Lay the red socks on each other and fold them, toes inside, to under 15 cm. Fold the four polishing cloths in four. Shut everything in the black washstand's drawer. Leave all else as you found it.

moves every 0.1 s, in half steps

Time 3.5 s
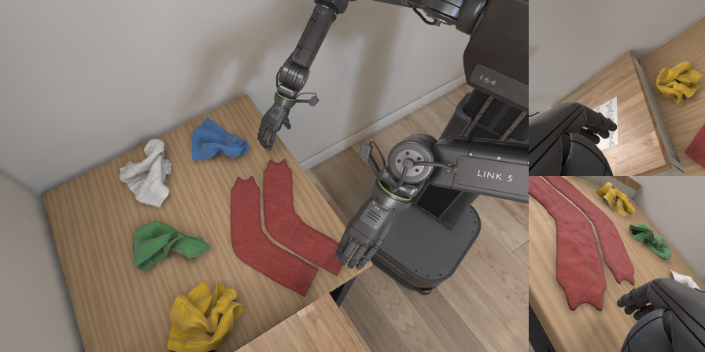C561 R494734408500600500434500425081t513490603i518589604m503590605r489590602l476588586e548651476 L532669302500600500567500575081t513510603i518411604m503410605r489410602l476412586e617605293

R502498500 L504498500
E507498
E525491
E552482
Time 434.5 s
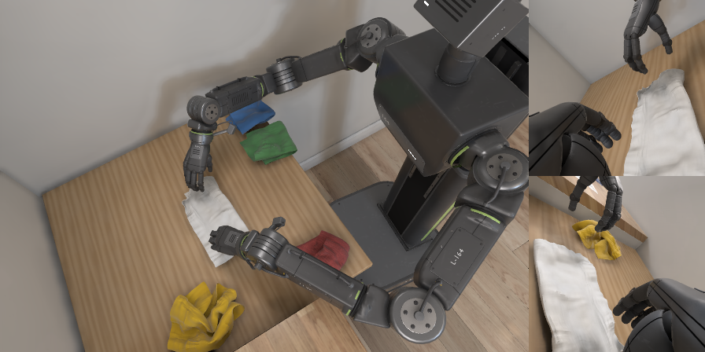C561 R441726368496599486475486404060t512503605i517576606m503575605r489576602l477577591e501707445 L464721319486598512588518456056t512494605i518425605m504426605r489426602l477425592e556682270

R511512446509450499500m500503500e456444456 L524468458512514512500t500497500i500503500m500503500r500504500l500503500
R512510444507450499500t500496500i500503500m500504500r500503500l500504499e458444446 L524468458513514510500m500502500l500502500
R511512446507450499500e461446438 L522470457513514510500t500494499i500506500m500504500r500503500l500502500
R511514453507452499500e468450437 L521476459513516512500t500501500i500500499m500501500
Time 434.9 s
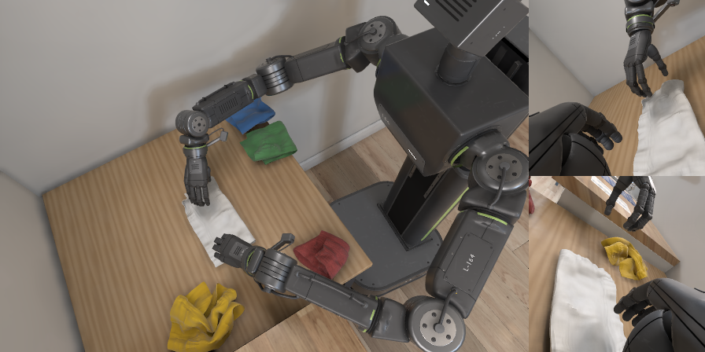C561 R442729360500599490503490401067t512499605i518579606m503579605r489579602l477580590e494698438 L467716312482596520583526451046t513488605i518431606m504430605r489429602l477427592e562682266

R511518457506456500500e474458437 L519480460512520513500t500494500i500503500m500502500r500502500l500502500
R513522462506458502500e480464438 L519486465511522515500t500502500m500502500l500502500
R514524465505460504500e484470435 L518486466511524515500t500500499i500503500m500503500r500502500l500502500
R514524465505460504500e490470431 L518488466513524516500t500498500m500502500r500502500l500502500
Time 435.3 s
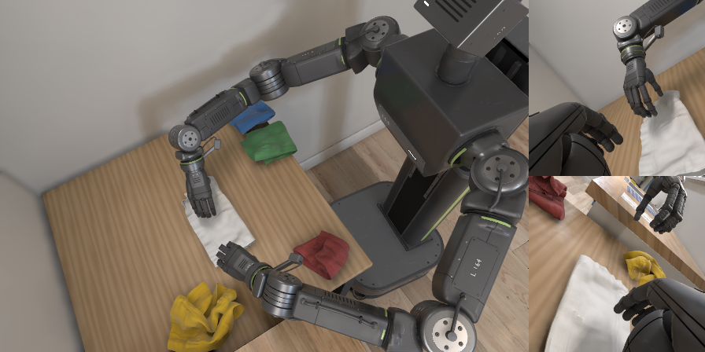C561 R444732354501600493523493403068t512499604i518579606m503580605r489580602l477581589e491692428 L469714308478594527576534445044t513488605i518432605m504431605r489431602l477430592e567685264

R514526465505460504500e492470425 L516488466513524516500t500492499i500504500m500502500r500503500l500503500
R514526465505460504500e494468415 L516488466513524516500t500498500i500501500l500502500
R513526469505462504500e499468413 L515488469512522513500t500492499i500505500m500504499
R511526479503472503500e503480430 L511490479509516510500t500504500i500499500m500501500
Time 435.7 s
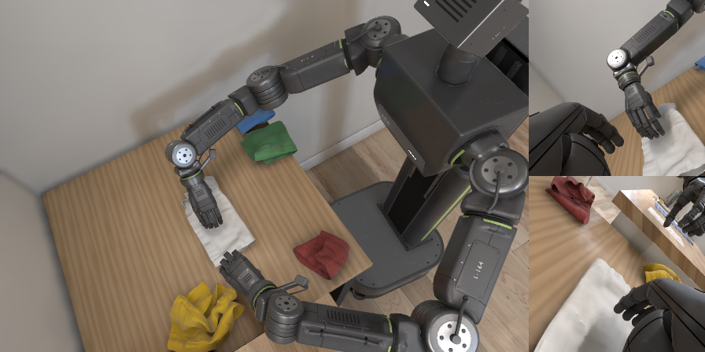C561 R446737348501600496546496411068t512499604i518579606m503580605r489580602l477581589e490687417 L471712302474589538564545438034t513482604i518436605m504435605r489434602l477432592e569689264

R507528488e506490448 L507494488i500499500
R505530498e504498465 Li500498500
R504532502e505502472
R503534503
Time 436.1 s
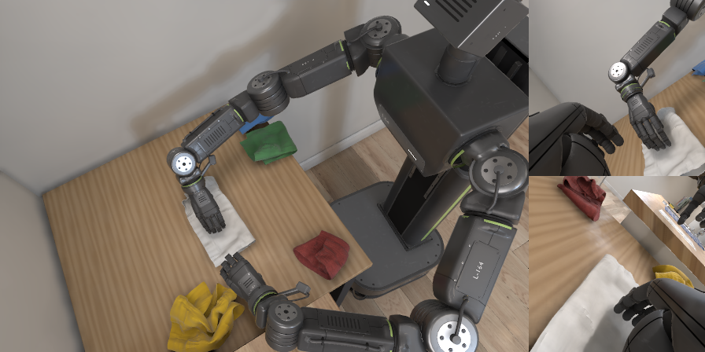C561 R446742347500600497550497414068t512499604i518579606m503580605r489580602l477581589e490686411 L472711300474588540562547437040t513487604i518434605m504434605r489434602l477432592e570690264

R504532502
R504524502
hold
hold
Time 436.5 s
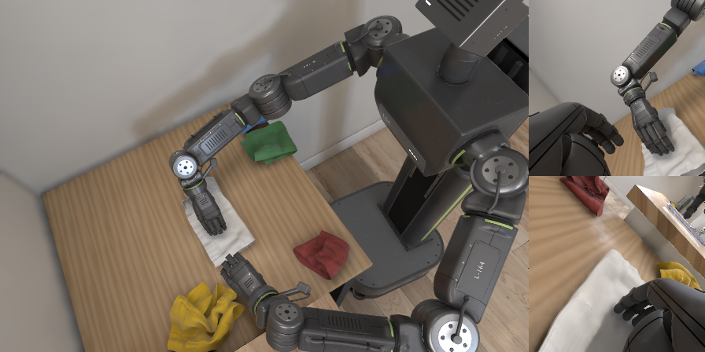C561 R446745346500600497550498414069t512497604i518579606m503580605r489580602l477581589e491687408 L472711300473588540562547437040t513487604i518434605m504434605r489434602l477432592e570690264

Rt500502500
hold
hold
Rt500503501
hold
L498500504
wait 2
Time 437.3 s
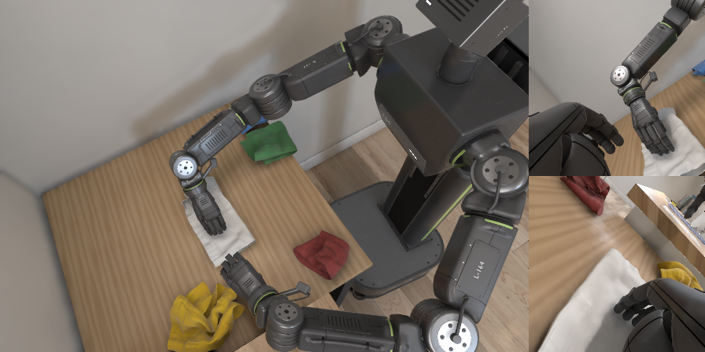C561 R446745346499600497550498414069t513498605i518579606m503580605r489580602l477581589e491687408 L472711301474588540562547437040t513487604i518434605m504434605r489434602l477432592e569690265

Rt500503500
Rt500504500i500501499
hold
Rm501499501
Rt500504501
Rt500506501i500496501r500495500l500496502
Rt500510501i500494501m500497500r500494500l500494502
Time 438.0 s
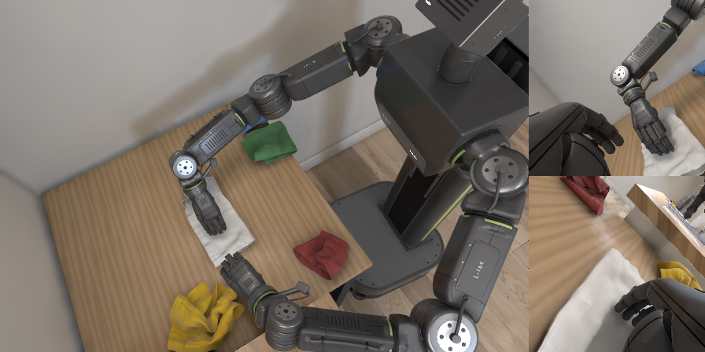C561 R446745346499600497550498414069t513498604i518580605m504580606r489579602l477580590e491687408 L472711301474588540562547437040t513487604i518434605m504434605r489434602l477432592e569690265

Rt500520500i500489501m500495500
Rt501534497i500484500m500491499
Rt503543492i500480498m500489499r500498500l500499500
Rt503538490i500482497m500488498r500494500l500495500
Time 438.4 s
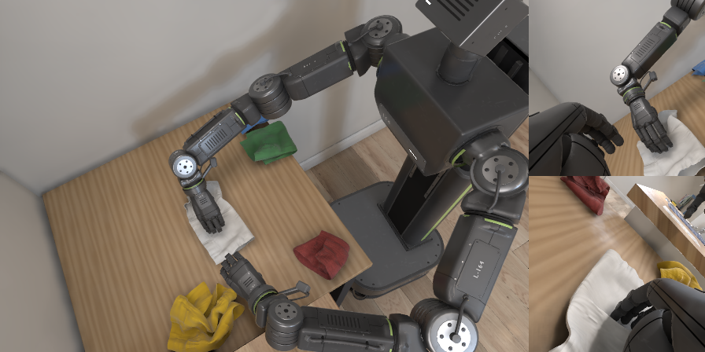C561 R446745347499600497550498414033t512522603i518564605m504572605r489574602l477575591e491687408 L472711301474588540562547437040t513487604i518434605m504434605r489434602l477432592e569690265

Rt503521493i500485497m500486499r500489500l500490500
Rt500501501i500491499r500485500l500485500
R502504505498500499500t499494504i500496500r500490500l500490500
Rt499485505i500503501m500501501r500499500l500499501
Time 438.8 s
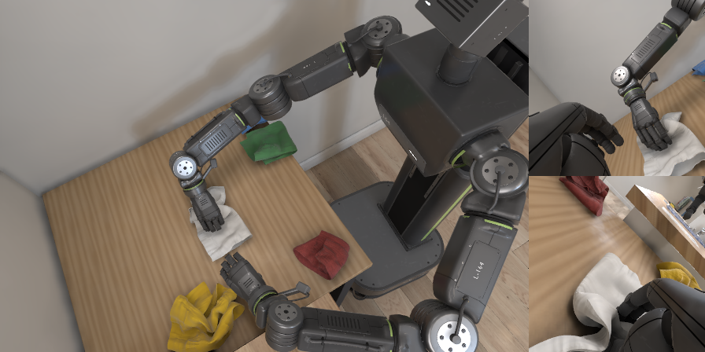C561 R446745346500600496550497414006t514539599i518555604m504560604r489561603l477562592e491687408 L472712300474588540562547437040t513487604i518434605m504434605r489434602l477432592e569690264

R502504505t499480504i500508501m500504501r500504500l500505500
Rt499478503i500512501m500507501r500507500l500508500
Ri500509501m500504501r500502500l500503499
Rt499485502i500507501
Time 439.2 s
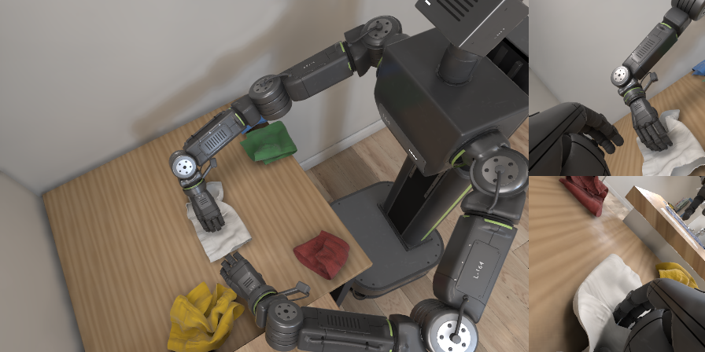C561 R446745346500600496550496414030t513522603i518563605m504565605r489565603l477567592e491687408 L472711301474588540562547437040t513487604i518434605m504434605r489434602l477432592e569690265

Rt499489502i500501501m499497501r500497500l500497500
Rt500501501i500498500m500499500r500495500l500496500
Rt501515498i500491499m500497499l500495500
Rt503528491i500485497m500493498
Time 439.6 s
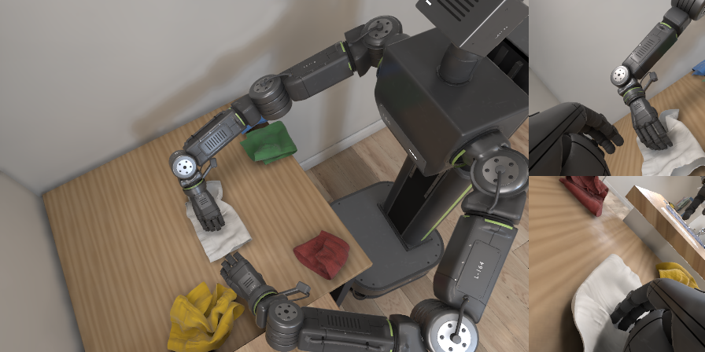C561 R446745347500600496550497414030t513520604i518562605m503563605r489560603l477563592e491687408 L472711301474588540562547437040t513487604i518434605m504434605r489434602l477432592e569690265

Rt504535485i499481495m500490497r500498500l500497500
Rt504527487i499483495m500490498r500496500l500496500
Rt502516491i499486495m500492498r500495500l500495500
Rt502513494i500486496r500495500l500495500
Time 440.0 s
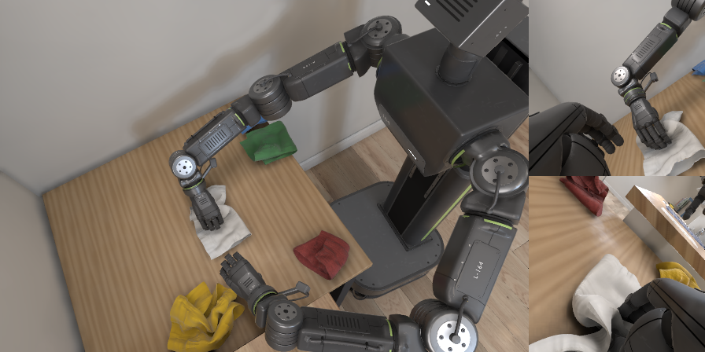C561 R446745347500600496550496414001t514541598i517554604m503555604r489557603l477558591e491687408 L472711301474588540562547437040t513487604i518434605m504434605r489434602l477432592e569690265

Rt502515492i500485495m500492498r500496499l500496500
Ri500484495r500496499l500497500
R505504504500500500500t503517491i500483494m501492498l500497500
Rt503518490i500482494m501492497r500497500
